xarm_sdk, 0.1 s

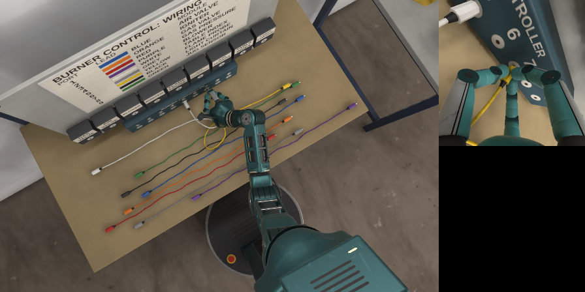R 588 -86 53, 86 -1 -52, 24 -87 42, 8, tips 0 -14 151, 7 4 148, -13 8 152. Base. Camera 269 62 1281, 11 -6 -99, -51 -86 0
arm.set_servo_cartesian([588.5, -85.8, 53.4, 140.9, -48.4, 46.8])
arm.set_gripper_position(47)
arm.move_thumb(0.0, -14.1, 151.3)
arm.move_index(6.6, 3.8, 148.1)
arm.move_middle(-13.4, 7.7, 151.6)
base.move(0.0, 0.0, 0.0)

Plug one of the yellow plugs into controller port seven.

arm.set_servo_cartesian([594.0, -86.0, 53.4, 140.7, -48.4, 47.0])
arm.set_gripper_position(0)
arm.move_thumb(0.0, -5.6, 147.3)
arm.move_index(2.5, 1.3, 146.0)
arm.move_middle(-2.9, -0.8, 145.6)
base.move(0.2, 0.0, 0.0)
